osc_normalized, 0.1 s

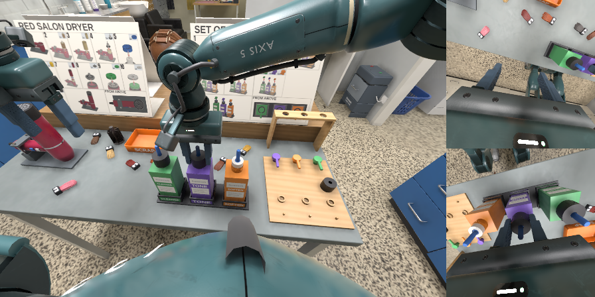R 365 88 159, 0 0 -100, -2 100 0, 36. L 331 351 257, 1 0 -100, 6 -100 0, 76. Base. Head 5 46. Camera 109 7 464, 69 6 -72, 9 -100 0

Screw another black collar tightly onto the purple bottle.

[-0.003, -0.004, -0.001, 0.004, 0.003, -0.355, 0.64, 0.000, 0.000, 0.000, 0.000, 0.000, 0.000, -0.39, 0.000, 0.000, 0.000, 0.000, 0.000]
